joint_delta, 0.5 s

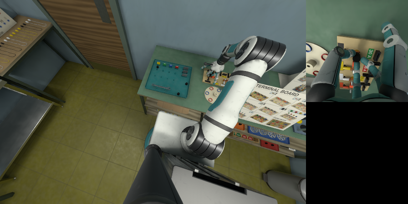R joints 12 53 79 0 48 34, 680 -132 54, 0 0 -100, 69 -72 0, 22, tips 0 -20 146, 90 -29 144, 10 15 146, -12 15 147, -89 -29 145. Torso joints 698. Base. Camera -3 202 818, 35 10 -93, 28 -96 0

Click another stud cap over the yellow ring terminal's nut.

R500500500500500500508t500497501i521493486m503503500r497504500l478493486 B500500500
